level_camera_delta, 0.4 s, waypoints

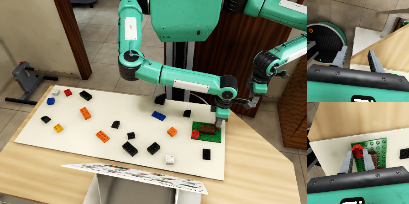R 245 823 633, 0 100 0, -19 1 -98, 25. L 408 787 725, 0 100 -1, -20 -1 -98, 52. Base. Camera 877, -4 73 68, 100 5 0

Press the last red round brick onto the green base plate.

R500508501500500500475 L501500500499499499500 B500500500
